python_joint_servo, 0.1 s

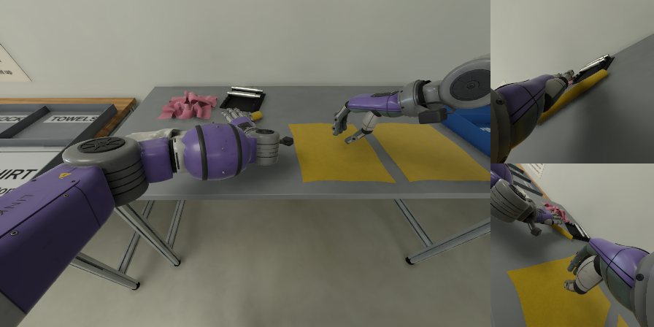R joints 111 72 -74 106 90 -50 -2, 559 -256 963, 14 10 -99, 81 57 17, 19, tips 15 30 124, 21 64 125, 4 63 125, -13 64 122. L joints 104 10 -93 79 7 -89 103, 677 11 862, 48 15 -86, -78 -38 -50, 30, tips 55 -104 75, 27 -144 97, 4 -154 102, -18 -145 97. Torso joints 358. Base. Head 0 46. Camera 187 0 1239, 70 0 -72, 0 -100 0
right.servo_j([1.929, 1.254, -1.287, 1.850, 1.565, -0.869, -0.035])
right.gripper.move(0.019)
right.move_thumb(0.015, 0.030, 0.124)
right.move_index(0.021, 0.064, 0.125)
right.move_middle(0.004, 0.063, 0.125)
right.move_ring(-0.013, 0.064, 0.122)
left.servo_j([1.821, 0.167, -1.621, 1.380, 0.127, -1.561, 1.803])
left.gripper.move(0.030)
left.move_thumb(0.055, -0.104, 0.075)
left.move_index(0.027, -0.144, 0.097)
left.move_middle(0.004, -0.154, 0.102)
left.move_ring(-0.018, -0.145, 0.097)
torso.move(0.358)
base.move(0.000, 0.000, 0.000)
head.move(0.000, 0.800)

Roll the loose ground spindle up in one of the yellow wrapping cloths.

right.servo_j([1.930, 1.254, -1.286, 1.850, 1.566, -0.870, -0.035])
right.move_middle(0.004, 0.064, 0.125)
left.servo_j([1.784, 0.109, -1.675, 1.297, 0.081, -1.557, 1.888])
left.move_index(0.027, -0.143, 0.097)
left.move_middle(0.004, -0.153, 0.102)
left.move_ring(-0.018, -0.145, 0.098)
head.move(0.000, 0.798)
